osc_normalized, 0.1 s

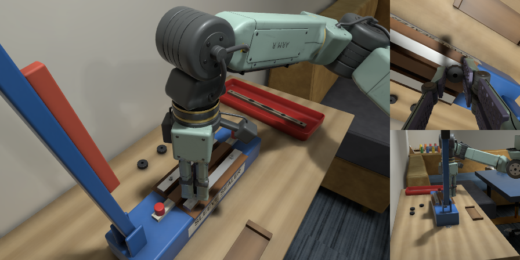R 610 226 107, 0 0 -100, -61 79 0, 24. Base. Camera 394 417 461, 58 -51 -63, -67 -74 -2

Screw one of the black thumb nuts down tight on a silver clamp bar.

[-0.004, -0.002, -0.022, 0.000, 0.000, 0.000, 0.73, 0.000, 0.000, 0.000]
